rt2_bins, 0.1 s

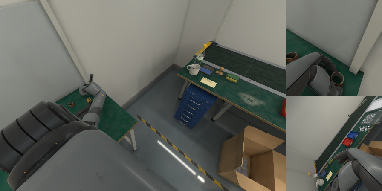R 487 -316 438, 63 76 -20, 68 -65 -34, 96, tips 17 -13 122, 29 106 123, 6 107 125, -18 107 121. L 370 752 14, 52 42 -75, 71 -70 10, 20, tips 17 -21 124, 26 -71 125, 6 -44 75, -13 -40 67. Base. Head 35 52. Camera 112 43 716, 51 35 -79, 57 -82 0

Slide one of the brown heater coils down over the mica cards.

0 128 128 128 128 128 128 0 128 128 128 128 128 128 128 128 128 128 128 128 128 128 128 128 128 128 243 128 128 128 127 129 127 128 128 128 128 128 128 128 128 128 128 128
